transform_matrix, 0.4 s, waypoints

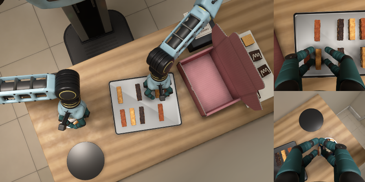R 481 -171 147, 36 -25 -90, -56 -83 0, 0, tips 19 -8 130, 19 5 130, -19 11 132, -19 -11 131. L 483 145 44, 32 -9 -94, -27 -96 0, 25, tips 19 21 131, 19 -21 131, -19 -21 131, -19 21 131. Base. Camera 572 14 1060, -12 6 -99, 36 93 1
right matrix: 0.743 -0.563 0.364 0.481 -0.505 -0.827 -0.248 -0.171 0.440 0.001 -0.898 0.147; gripper: 0.000; thumb: 0.019 -0.008 0.130; index: 0.019 0.005 0.130; middle: -0.019 0.011 0.132; ring: -0.019 -0.011 0.131
left matrix: 0.908 -0.266 0.324 0.483 -0.252 -0.964 -0.085 0.145 0.335 -0.004 -0.942 0.044; gripper: 0.025; thumb: 0.019 0.021 0.131; index: 0.019 -0.021 0.131; middle: -0.019 -0.021 0.131; ring: -0.019 0.021 0.131
base: 0.000 0.000 0.000

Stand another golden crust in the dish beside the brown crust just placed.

right matrix: 0.742 -0.563 0.365 0.478 -0.505 -0.827 -0.247 -0.176 0.441 -0.001 -0.897 0.125; thumb: 0.019 -0.006 0.129; index: 0.019 0.002 0.129; middle: -0.019 0.004 0.129; ring: -0.019 -0.005 0.129
left matrix: 0.908 -0.267 0.323 0.483 -0.253 -0.964 -0.086 0.145 0.334 -0.003 -0.942 0.033; gripper: 0.024; thumb: 0.019 0.020 0.131; index: 0.019 -0.020 0.131; ring: -0.019 0.020 0.131
